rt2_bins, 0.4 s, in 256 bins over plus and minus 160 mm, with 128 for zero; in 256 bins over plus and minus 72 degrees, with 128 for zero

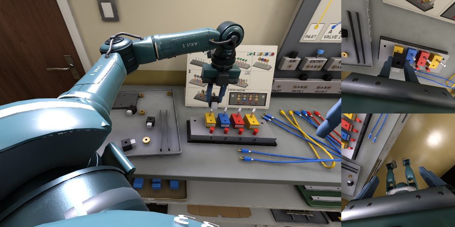R 349 -51 1206, 0 0 -100, 0 -100 0, 110. L 510 265 1057, 1 0 -100, 68 -74 0, 31. Base. Head 46 40. Camera 89 61 1354, 54 55 -64, 72 -70 0

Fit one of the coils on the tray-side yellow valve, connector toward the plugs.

0 128 128 128 128 128 128 0 128 129 123 127 129 128 252 128 128 128 128 128
